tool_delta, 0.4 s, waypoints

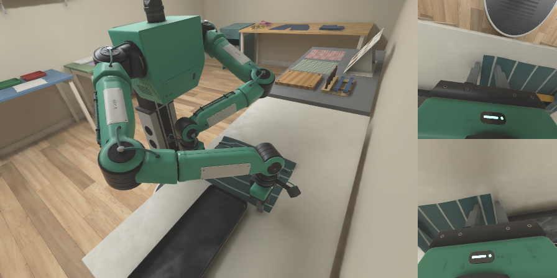R 126 605 416, 1 100 0, -61 0 -79, 35. L -118 604 598, 0 100 0, 60 0 80, 35. Base. Camera 618, -6 60 80, 100 10 0

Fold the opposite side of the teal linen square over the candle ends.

R499493502500500500479 L499508502500500500479 B500500500
